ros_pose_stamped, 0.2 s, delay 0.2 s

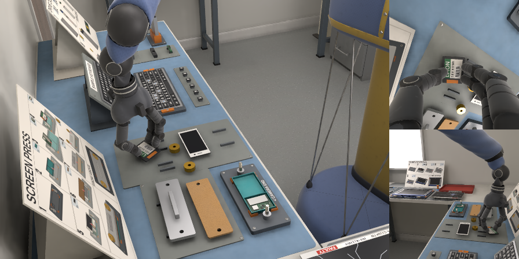R 911 -66 35, -14 -4 -99, -96 -24 14, 29, tips 0 -26 177, 15 25 178, -15 25 178. Camera 1212 802 703, -38 -73 -57, -86 50 -7
pose: {position: {x: 0.9113, y: -0.0663, z: 0.0348}, orientation: {x: 0.786, y: -0.614, z: -0.041, w: 0.058}}
gripper: {position: 0.0293}
thumb: {thumb_x: 0.0000, thumb_y: -0.0263, thumb_z: 0.1765}
index: {index_x: 0.0152, index_y: 0.0253, index_z: 0.1783}
middle: {middle_x: -0.0152, middle_y: 0.0255, middle_z: 0.1778}

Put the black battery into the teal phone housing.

pose: {position: {x: 0.8839, y: -0.0197, z: 0.0756}, orientation: {x: 0.766, y: -0.643, z: 0.006, w: -0.012}}
gripper: {position: 0.0141}
thumb: {thumb_x: 0.0000, thumb_y: -0.0214, thumb_z: 0.1750}
index: {index_x: 0.0152, index_y: 0.0202, index_z: 0.1768}
middle: {middle_x: -0.0152, middle_y: 0.0217, middle_z: 0.1765}
